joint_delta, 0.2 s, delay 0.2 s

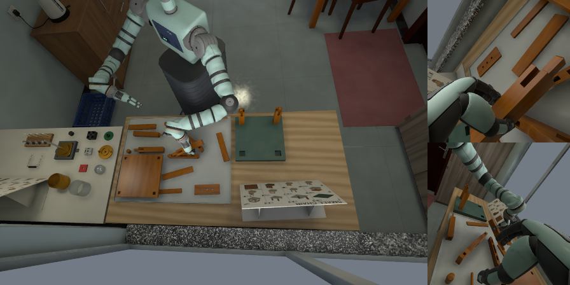R joints 63 15 -31 75 123 -101 -5, 454 71 1048, -28 24 -93, -7 96 27, 57, tips 13 4 104, 17 74 105, 4 74 105. L joints 31 64 -30 100 96 -130 131, 425 419 902, -34 -16 -93, -43 -85 30, 27, tips 13 -18 104, 18 -58 105, 4 -59 105. Torso joints 295. Base. Camera 565 897 2007, -20 -33 -92, -67 74 -12

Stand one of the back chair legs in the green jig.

R535492436569460422439501t500500500i500500500m500500500 L543432501540553466344486t501488497i500509498m500505499 B500500500
